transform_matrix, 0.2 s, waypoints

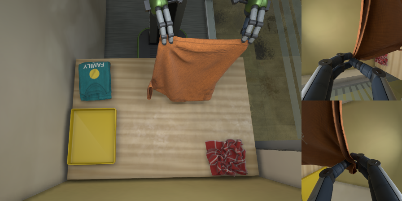R 516 -79 531, 93 23 -28, 27 6 96, 0, tips 0 -6 146, 12 3 147, -12 5 148. L 517 184 531, 93 -24 -27, -27 7 -96, 0, tips 0 3 141, 12 -7 145, -12 -4 144. Base. Camera 848 -142 1093, -22 1 -97, 1 100 1
right matrix: -0.240 0.269 0.933 0.516 0.971 0.064 0.232 -0.079 0.002 0.961 -0.277 0.531; gripper: 0.000; thumb: 0.000 -0.006 0.146; index: 0.012 0.003 0.147; middle: -0.012 0.005 0.148
left matrix: -0.247 -0.265 0.932 0.517 -0.969 0.070 -0.237 0.184 -0.002 -0.962 -0.274 0.531; gripper: 0.000; thumb: 0.000 0.003 0.141; index: 0.012 -0.007 0.145; middle: -0.012 -0.004 0.144
base: 0.000 0.000 0.000

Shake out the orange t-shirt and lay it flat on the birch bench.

right matrix: -0.240 0.270 0.933 0.517 0.971 0.061 0.232 -0.078 0.006 0.961 -0.277 0.531; thumb: 0.000 0.018 0.131; index: 0.012 -0.017 0.136; middle: -0.012 -0.016 0.136
left matrix: -0.250 -0.269 0.930 0.518 -0.968 0.073 -0.240 0.185 -0.003 -0.961 -0.278 0.531; thumb: 0.000 -0.009 0.135; index: 0.012 0.007 0.138; middle: -0.012 0.006 0.139
base: -0.011 0.061 0.000
